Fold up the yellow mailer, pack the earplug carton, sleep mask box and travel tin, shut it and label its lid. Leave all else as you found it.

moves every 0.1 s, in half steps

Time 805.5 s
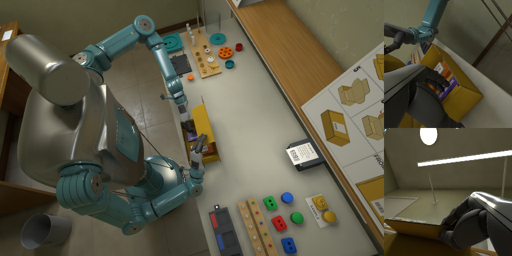C562 R481696341540495592492400498000t515539624i522550625m505553626e407710262 L460732380517598504479500598085t515503625i521403625m504403626e420644454

L500488500
L497478500
L496470501
L496466501
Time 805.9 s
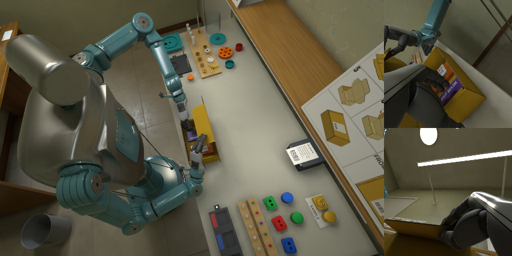C562 R481696341540495592492400498000t515539624i522550625m505553626e407710262 L459728380517598504479500598085t515503625i521403625m504403626e419641455

L496464501498500501500
L498460507497500502500e483480513
Rt505528486m500486493 L497460520494502505500e468486524
L500460533488502507500e455502530
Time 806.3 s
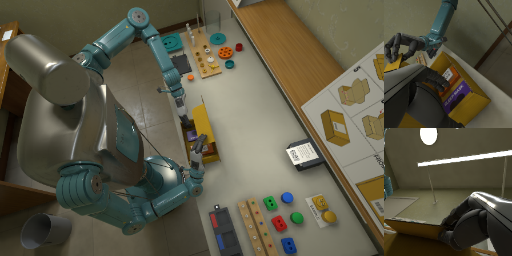C562 R481696341540495592492400498000t515539624i522550625m506553625e407710262 L458720382516599502479502598085t515503625i521403625m504403626e415637458

R504506502 L499462541483502511500e443512537
L500462546480502510500
L503462546479504509500
Rm496486492 L508458547479510506500
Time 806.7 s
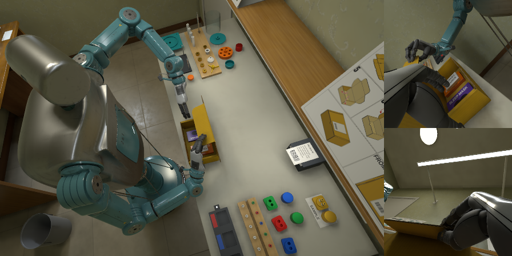C562 R481696341540495592492400498000t516539624i522550625m509553625e407710262 L458712390509599488481513597085t515503625i521403625m504403626e404640465

L516456543477520500500
L527452535475534494500
L537450525473544485500
Rt505529486i497480490m496485492 L545450516473554478500e550516474
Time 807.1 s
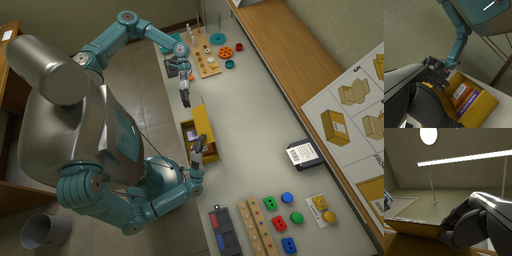C562 R481696341540495592492400498000t515539624i522549625m509552625e407710262 L463701397508595469503531595085t515503625i521403625m504403626e402645465

L550452512473558475500e566520461
L553452510473558475500e576534448
Rt507529486m499486493 L547466499477550477500e574536442
L539486482485536484500
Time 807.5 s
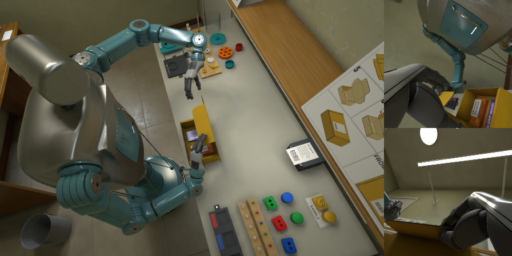C562 R481696341540495592492400498000t515539624i521550625m505553625e407710262 L474691398508585448545544578085t515503625i521403625m504403626e417651455

L530504467495520491500
L519516460502506496500e525518473
L515520458505498496500e512522483
L513522457506496498500e509516485
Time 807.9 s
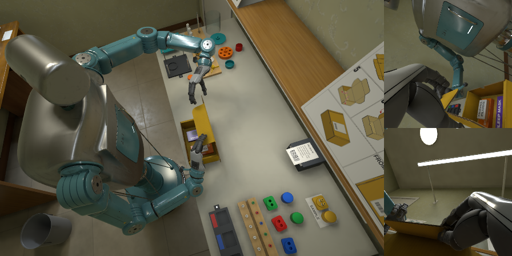C562 R481696341540495592492400498000t515539624i521550625m507553626e407710262 L478693390507584446553543573085t515503625i521403625m504403626e424655448

L511518461510492497500
Rm499485492 L508518468522482496500
L505512481522482493500
Rt508529486m500486493 L504504492512490496500
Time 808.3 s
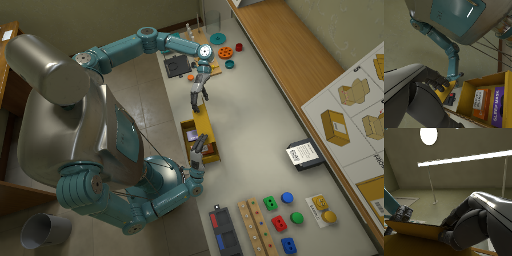C562 R481696341540495592492400498000t514539624i521549625m501553626e408710262 L480697384515589458547531582085t515503625i521403625m504403626e423654449

Rm504488494 L502502499
hold
hold
Rm502486493
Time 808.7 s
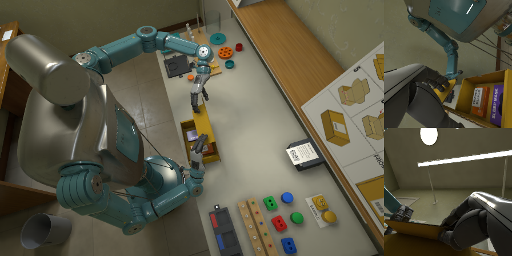C562 R481696341540495592492400498000t515539624i521550625m504554626e408710262 L480697384515590459546530583085t515503625i521403625m504403626e423653449

Rt506523490i498485493m501489494
R503506500t502508497i499495498m500496498
Rt499500500i499501500m498501500
Rt499499500i499501500m499501500
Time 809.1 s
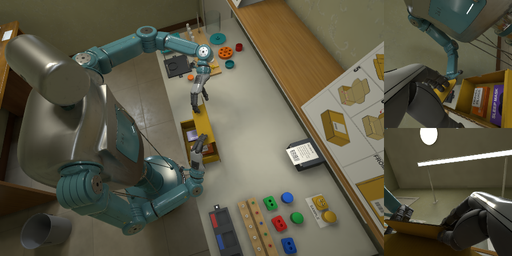C562 R481696341540495592492400498000t515538624i521552626m505555626e407710262 L480697384515590459546530583085t515503625i521403625m504403626e423654449

Rt500498500i500501500m499501500
Rt500497500i500501500m500501500
Rt500494500i500506499m500505499
Rt500490500i500513498m500512499
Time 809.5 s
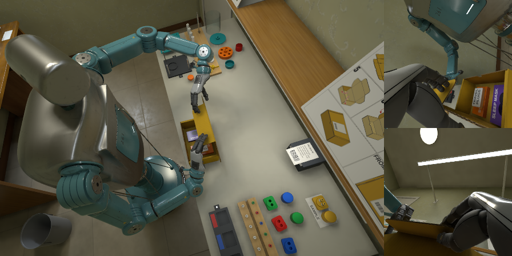C562 R482697341540496592493400499007t515535624i521555626m504559626e407710262 L480697384515590459546530583085t515503625i521403625m504403626e423654449

Rt500486500i500521498m500517497
Rt500483501i500521499m500517499
Rt500482500i500517500m500515500
Rt501481500i500514501m500514501 Li500501500m500500499
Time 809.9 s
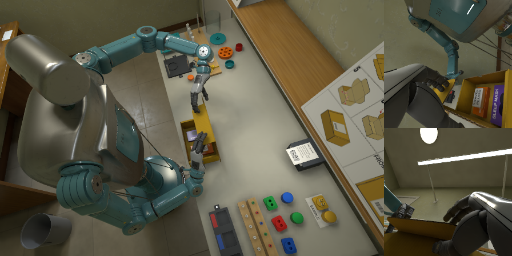C562 R482697341540496592493400499047t515516625i521579624m504578625e407710262 L480697384515590459546530583086t515503625i521402625m504403626e423653449

Rt501481500i500515501m500515501
Rt500484500i500514500m500514500 Li500502501
Rt500492500 Li500502501
Lm500500501
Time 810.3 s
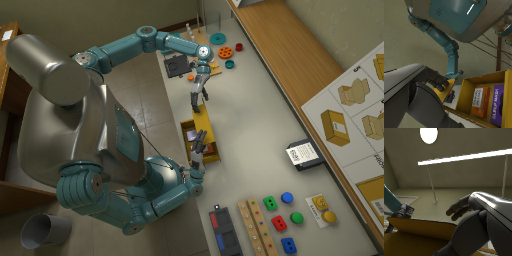C562 R482697341540496592493400499085t515496625i521596625m504595625e407710262 L480697384515590459546531583086t515503625i521402625m504403625e423653449

Li500503500
L502502499502500499500
hold
Lm500501500
R499500498 Li499503501
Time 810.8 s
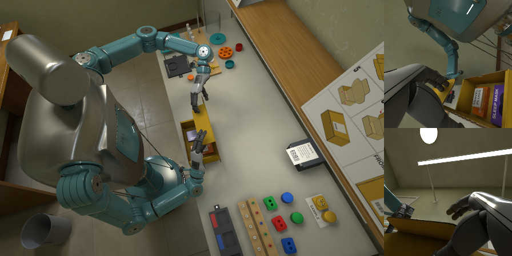C562 R482697341540496592493400499085t515496625i522597625m504597625e407710262 L480697384515590459546530583086t515503625i521402625m504402626e423653449

R493500485
R488502471
R485504464
R483500462500500503500 Li500503500
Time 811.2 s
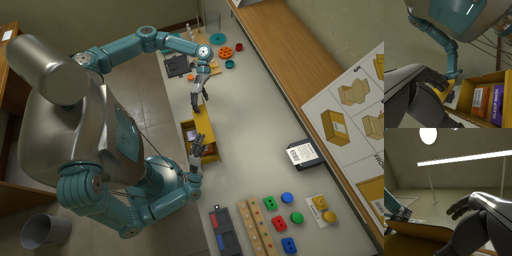C562 R479697336540496592493400499085t515496625i522597625m504597625e405710259 L480697384515590459546530583085t515503625i520403626m504403625e423653449

R483490458499502511500
R486478455496502521500 Li501503500
R490462465493500533500
R500452477490500546500
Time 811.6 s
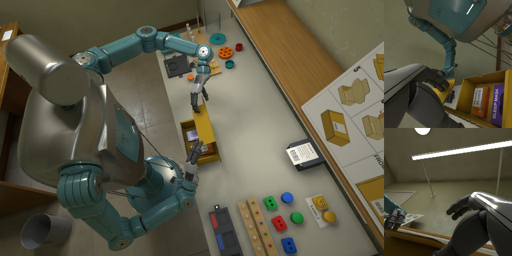C562 R477693328541505591508400502085t515496625i521597625m504597625e398706248 L480697384515590459546530583085t515503625i521404625m504403625e423653449

R508452491487500561500
R514456502485500572500
R517462509485500575500
R520468510482500572500
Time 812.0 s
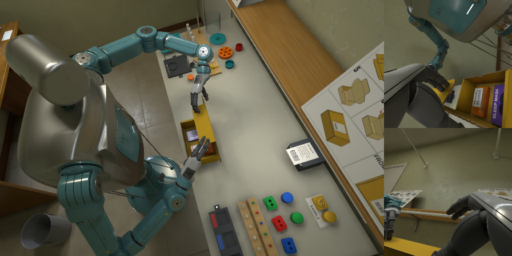C562 R478684327530532590554417512085t515496625i521597625m504597625e403695230 L480697384515590459546530583085t515503625i521404625m504403625e423653449

R518478504475500562500 Li500502501
R518488497466498554500e608378437
R517494489460494546500e600374456
R518498484455492540500e581390478
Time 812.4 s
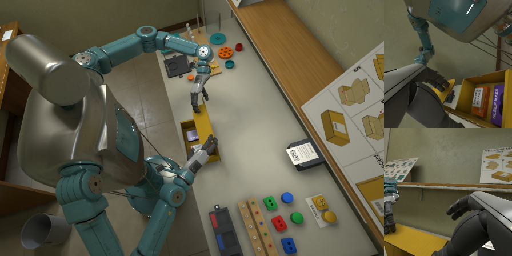C562 R481682327510560579582450528085t515496625i521597625m504597625e424671217 L480697384515590459546530583085t515503625i521403625m504403625e423653449

R517500482453490537500e564426498
R515502481448486538500e566454520
R518506478439478539500e581472543
R520504480444460528500e580484554
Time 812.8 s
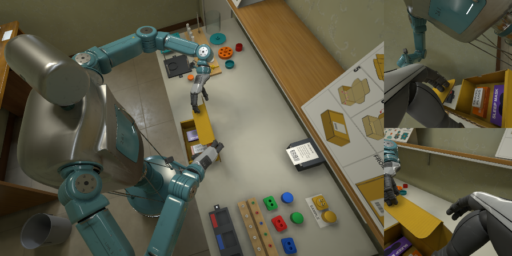C562 R484684321483585550587488549086t515496625i521597625m504597625e439660220 L480697384515590459546530583085t515503625i521403626m504403625e423653449

R518502484470434500500 Li501502501
R515506486499418476500
R514508489521414458500
R514508495530416454500 Li500503500
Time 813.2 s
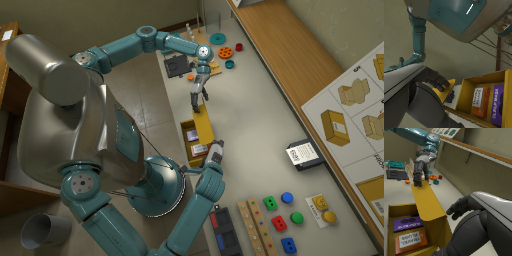C562 R487686317473591531548485586086t515496625i521597625m504597625e446662227 L480697384515590459546530583085t515503625i522403626m504403626e423653449

R516508495535418453500
R516508495536416455500
R515510493536416455500
R515510493536416455500
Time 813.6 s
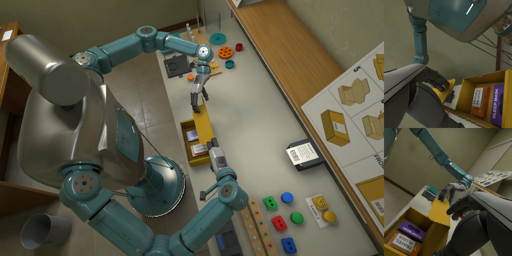C562 R490687316482589541483456588086t515496625i521597625m504597625e450670236 L480697384515590459546530583085t515503625i521403625m504403625e423653449

R516510495535416453500e548500574
R514512505531422456500e549486576
R508520524523438462500
R502526542514458472500
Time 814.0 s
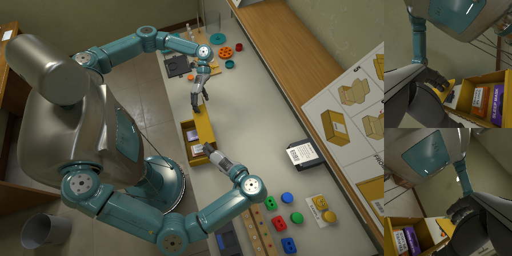C562 R493690318483584552429453553086t515496625i521597625m504597625e459669252 L480697384515590459546530583085t515503625i521403625m504403625e423653449

R496530554502480483500 Li499503500
R493528556494500489500
R494526551483516485500
R494520538479520483500
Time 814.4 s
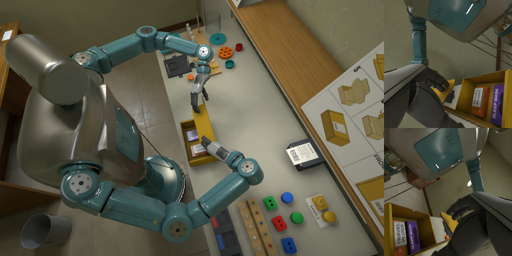C562 R492696329491587548422463551086t515496625i521597625m504597625e460671258 L480697384515590459546530583085t515503625i521403625m504403625e423653449

R496510518487512490500
Li501502501
hold
Ri499500501
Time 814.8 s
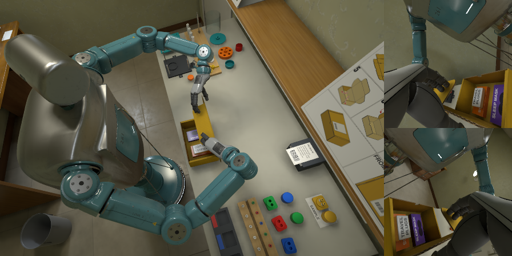C562 R492697331497590544424470557086t515496625i522597625m504597625e460671257 L480697384516590459546530583085t515503625i521404626m504403625e423653449

Rm501500500 Li500501500
R501500502499502498500i499499501
R494504502496514505500 L496504498501486507500
R487508503494530515500i500498500 L489508496498470517500
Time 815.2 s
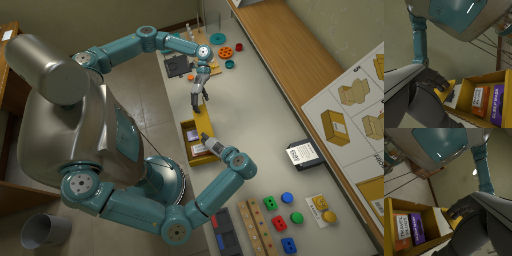C562 R491697331497590543426469560086t515496625i521598626m505597625e459672256 L480697384515590460543531585084t515503625i521404625m504403625e422653450

R486514501501534524500m499500500 L486512495489468521500
R488516497511528527500i500501500 L488514497479472519500
R489518496516522528500t501505501i500499501m499497501e473528475 L490518497473476518500i500499500
R487518500518522529500t502507501i500497501m500495501e470528478 L489518496471478518500t502500500
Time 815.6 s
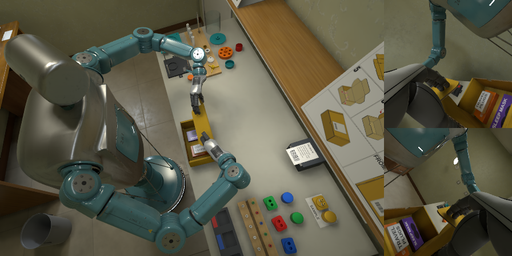C562 R488699331490587549446454571087t513496624i521597626m504599625e454677250 L477699383512587452519546587086t513504624i521404626m505401625e416658454

R485518504519520528500 L488518491469480516500i500499500
R486518508522520526500m499495500 L489516486470482513500t504497501i500502500m499501500e468554497
R485516514522516521500t503504501 L491516479471486512500t504491502i500505501m499502500e471560489
R486514521519512518500t504503501 L495512474473488508500e478556484
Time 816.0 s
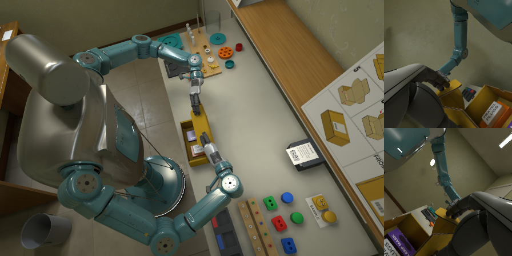C562 R485701333483576563465436568081t513500625i521594627m505597625e447684248 L475701380510576436504564577086t513504624i521406626m504401625e410668454

R486510528518506514500 L500508470477494503500t502492501e486550478
R489508531517500509500t502503501 L501504469482500499500t499495501m500502501e498548471
R493506523t500503500 L504502476487502500500t498497500
R497504512504500502500 Lt498497500
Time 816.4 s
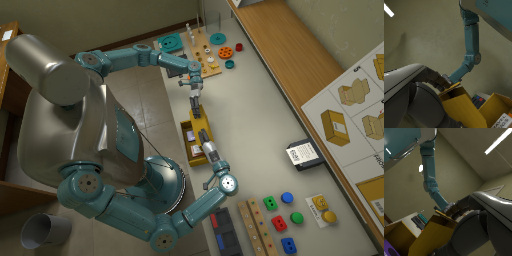C562 R483702338480567571471427561080t516500625i521594627m504596625e445688251 L475702375511568427501573568080t515500625i521408626m504403626e408677449

Lt498497500i500502500m500501500
R498504504t499504500 L500502497499500498500m500502500
Ri500499499m500498500 Lt498498500i500500499m500501500
Rt499502500i500500499 Lt499499500i500499500
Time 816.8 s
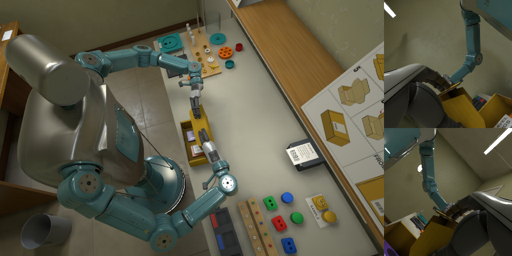C562 R483702338480567571471426561080t515500625i521594626m504596625e445688251 L475702374511567426501574567080t514500625i521408626m504404626e408677449

Rt499500500i500501499m500499500 Lt499500500i500498500m501500500
R497504500508496501500t500499500i500502500 L497504500492504496500t500501500m500499500
R491508489526490500500i500502500 L489506506476510488500e494540472
R484512482534484499500t499500500 L480510510468516482500e491556456
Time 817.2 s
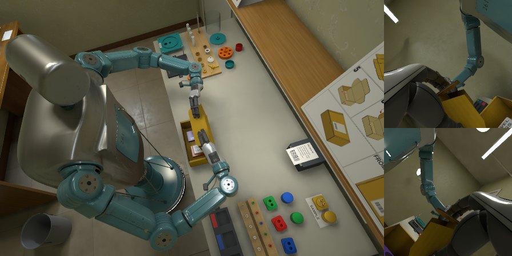C562 R482702337478561576470422554083t515498625i521596626m504596625e444690252 L474702375511561422505578562083t514502625i521405626m505403626e407680447

R479516483529478492500t499500500 L473514508477522480500t499498500i500502500m500501500e500546457
R473518488518476484500m500499500 L472518499493524478500t501496501e509528465
R472522494506476478500t501501500 L472522494504524476500e510514477
R472524496499478476500t501500500m500501500 L473524491511522479500t502497500
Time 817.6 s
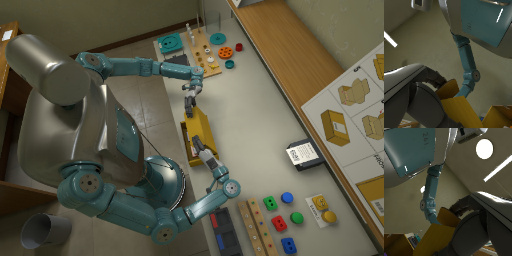C562 R477705334471553580455419538083t514498624i521596626m504595625e444691256 L468705375506554416526581553082t514501625i521405626m504403626e407687441

R475524497495480474500t501501500m500499500 L474524492516520478500t501499500
R475526497494482472500 L477526493517518477500i500501500
R476528496495486471500 L478528494516516475500
R479524496496488475500 L481524495513512480500
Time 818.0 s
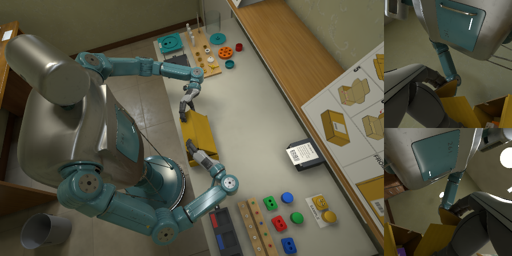C562 R472710333473562574435432534084t515497624i521596626m504596625e444690255 L463710374506562422546568557082t515501625i521405625m504403626e408686441

R489514499 L490514497507506489500t499500500
L497504500
hold
hold
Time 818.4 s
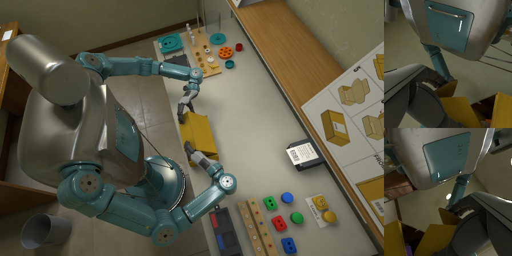C562 R471712333475564572431436533084t515497624i521596626m504596625e444691255 L462712374507564424550564558083t515502625i521405625m504403626e407686441

R499500498496504498500 L499490511485506504500
R498498497490508497500 L496482524476506508500
R498498497490508497500 L497474520481486517500t500501500i500497500
R498498497493506498500 L499472508492460526500
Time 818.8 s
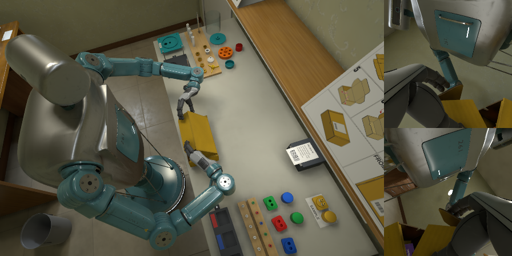C562 R470712332479568570431439539085t515497624i521596626m504597625e443690252 L461709377504556417544573552084t515503625i521405626m504403626e406687441

R498498497494506499500 L502474499503440533500e409498555
L505478496507430538500e402484560
R500500500497502500500 L512488499505430542500
L517500502500432543500
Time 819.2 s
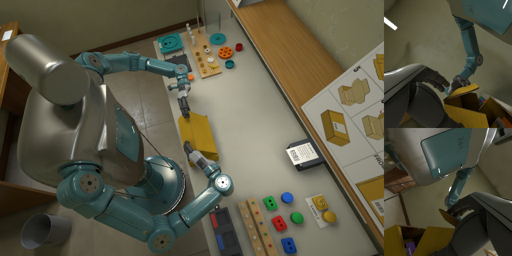C562 R470711332481570569432440542083t515498624i521596626m504596625e442690250 L463705377525563426497577564085t515504625i521403626m504403626e388685452

L517512502497440542500
R500502500500502500500t500498500i500501500m500501501 L511518501495450536500
R498504497500504500500 L497528500497472522500
R491506492500508500500 L486536498496494511500
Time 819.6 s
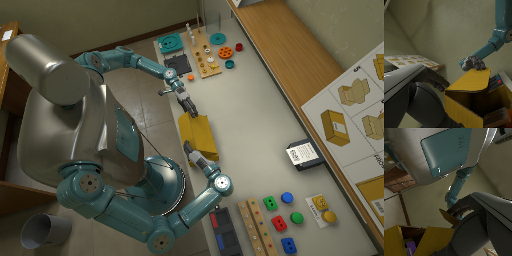C562 R470712331482570569433440543086t515497624i521597626m504598625e441690249 L465709378532569435457572555085t515504625i521403626m504403626e380682456

R479514486501514502500 L482532499495506504500
R468520482501520504500m501498500e450508448 L480526497494510499500
R461526482501522504500e444508447 L480524497492510499500
R462526487501518504500m501497500e447508460 L482522499490506500500i500502500
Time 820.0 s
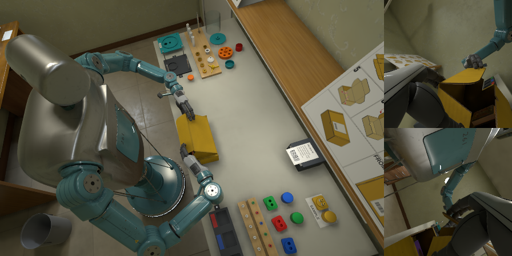C562 R464715328489570571440438551087t515496624i521597626m504598625e432692240 L461714377528566430459574554086t515504625i521401625m504403626e377687453

R475518494502510503500e467506480 L488514501i500503501
Rm500498500
L500502500i501504501
Li501505501
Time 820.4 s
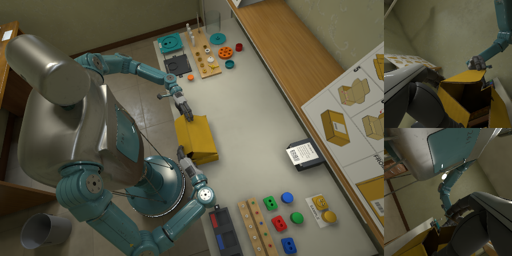C562 R461718328492569572443437553086t515496624i521597626m505597625e428692238 L460716377527564428459575552087t515504625i521401625m504403626e376688452

Li500505500
Li500505500
Rm499499500 Li500505500
R501502502
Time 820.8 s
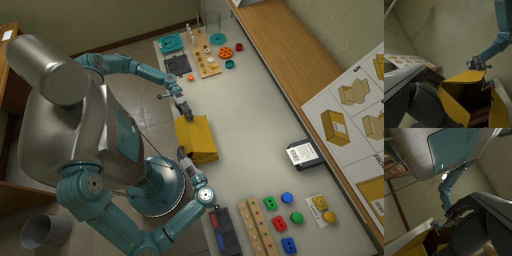C562 R461718328491569572443437553086t515496624i521597626m504597625e428692238 L460716377527564428459575552086t515504625i521402625m504403626e376688452

Li500505501
hold
hold
R499504508500504503500 L495504496492494496500
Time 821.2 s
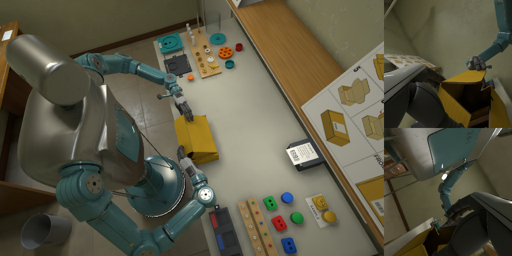C562 R461718328492569572444437553086t515496624i521597626m504597625e428693238 L460716377528564428459575551085t515504625i521403625m504403626e376688452

R499510518498510504500 L491508495484488495500i500504501e462536464
R500510523487526503500 L490508497484488495500e461536462
R504508522476540501500 L494508499490492497500e474526472
R507508522469544499500 L499508493501500502500e495512486
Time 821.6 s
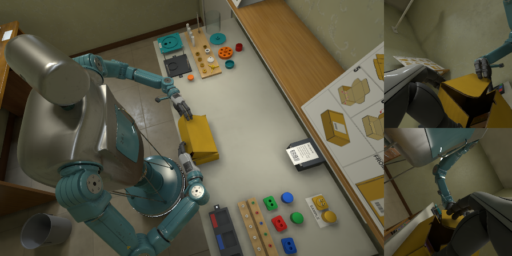C562 R462720332504577564457444571087t515495624i521597626m505598625e425692235 L459716377534557426458580542082t512502625i521405626m504403626e369693447

R509508521469540496500t500502501 L502508486512510503500t504502500i501501501
R503508518470524488500m499498501 L501510479528518506500
R497512512471504479500t501504501 L502514473540522512500t505503499
R493516511469494476500 L501516469547524515500t505504499i501502500
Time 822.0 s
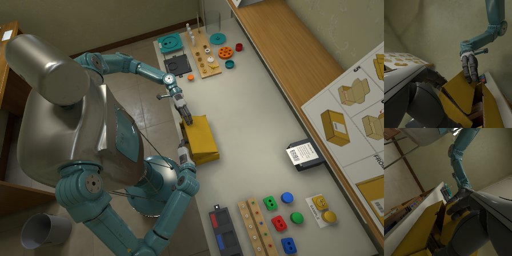C562 R462722334521587544462465586086t514495624i521597626m505595626e427688232 L459718374521575437460565564083t513501624i521404626m504403626e378687452

R493516508469492476500t501505500m498501500 L499518473545522513500t505504499i500502500
R496510505481494485500m498502500 L499514483529514508500t505504500
Rm498503500 Lt505504500i500501500
Li501500500
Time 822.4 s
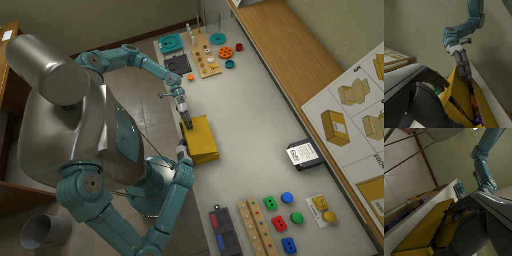C562 R462724334527590535456479588085t515496624i521597626m505595626e431687234 L459719372514585450463551578085t515503624i521404626m504403626e388680456

Rt501504501m498503500 L496508495500500503500
Rm497503500 Li501500500
Rm497503500
Rm497503500
R500500500500500500500t502505501m497503499 L500500500500500500500
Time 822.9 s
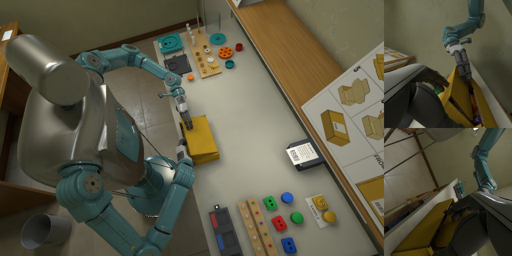C562 R462724334527590535456479588086t515496624i521597626m504596626e431687234 L459719372513586450463551578086t516504624i521403625m504403626e389680456

Rm498503499
Rm498503499 Lt502501500
hold
Lt500499500
Rm499501500 Lt499499500
R502500503 L498506497t499498500
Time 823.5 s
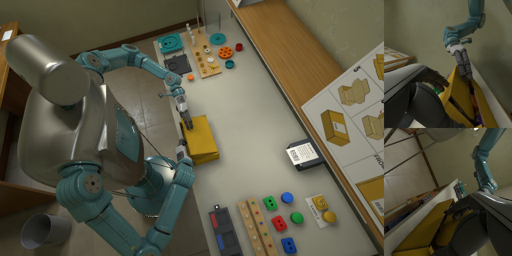C562 R462724334527590535456480588086t515497624i521597626m504598625e431687234 L459719372513586450463551577087t517505624i521403625m504403626e388680456

R502498506503502500500 L494510495t499498501
Rm499500501 L494512495t499498501
Rt501503501 Lt499498500i501501500
Rt501504501 Lt499498500
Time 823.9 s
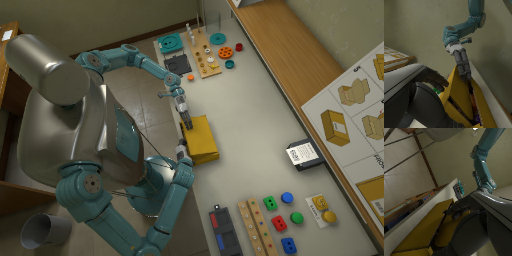C562 R462724334528589535457479588087t515496624i521597626m505597626e431687234 L458720372513586450462551577086t516504624i521402625m504403626e388680456

R502500503
Rm497501500 L496508495498502501500
Rt501505501 Li501502501
hold
L498506494500502500500t500498501
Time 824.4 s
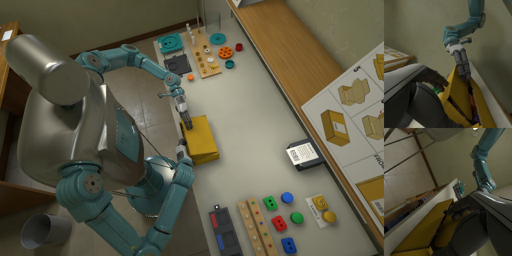C562 R462724334528589535457479588087t515496624i521597626m504597626e431687234 L458720372513586450462551577086t515504624i521402625m504403626e388680456

R503500500496496495500t501506501 L498506494510504503500i502503501
R502500496485486484500 L497504492532510508500
R500498490479476473500 L496504495547514512500t500498500
R495494484485468471500m498499499 L498506497543512510500
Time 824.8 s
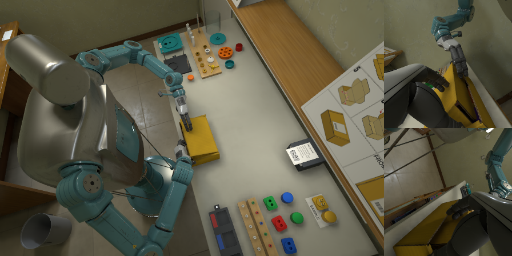C562 R462724333534589530447492584084t516500625i521597626m504599626e433686235 L458720372506594466465534587084t515502625i521403626m504403626e395675457

R492494476490464475500t499500500m498498499 L496510498531508507500t500501499
R489492473493462481500t499497500m500498500 L498510497524506504500
R489490473493464488500t499496499m502499500 L499510498524506504500i500503500
R491488472494464492500 L498510497524506504500t500501500
